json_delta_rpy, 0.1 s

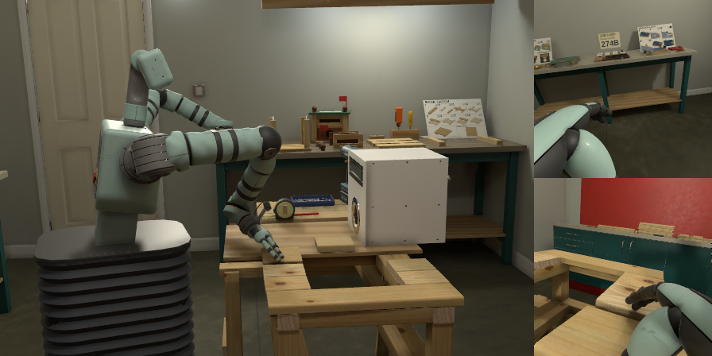R 434 -177 807, 58 -32 -75, -29 -94 18, 81, tips 14 -17 100, 18 94 101, 4 96 102. L 332 581 980, -1 62 -79, 100 1 0, 81, tips 13 31 89, 17 -110 90, 3 -111 91. Base. Camera -45 -1596 1337, 29 94 -20, 95 -30 -3

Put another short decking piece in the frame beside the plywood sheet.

{"right": {"position": {"x": -1.5, "y": -4.9, "z": -0.5}}}
